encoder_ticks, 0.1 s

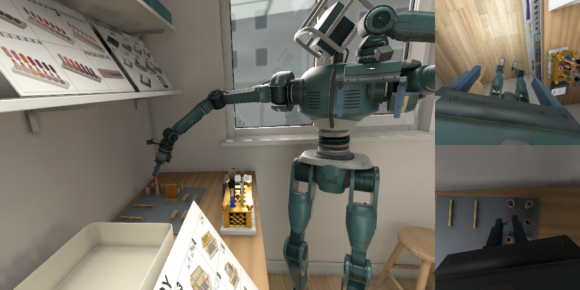R joints 80 83 -116 60 -90 34 -143, 378 -754 126, 29 -37 -88, -79 -61 0, 21. L joints 110 34 -85 105 -69 101 -106, 402 112 432, 0 0 -100, 0 -100 0, 110. Torso joints 485. Base. Camera 1093 108 517, -81 -54 -24, -54 84 -6
2957,2996,723,2725,1029,2436,416,21,3304,2438,1081,3242,1261,3199,836,110,485,0,0,2048

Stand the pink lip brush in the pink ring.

2955,2994,722,2724,1028,2435,421,21,3304,2438,1081,3241,1261,3199,836,110,485,0,0,2048
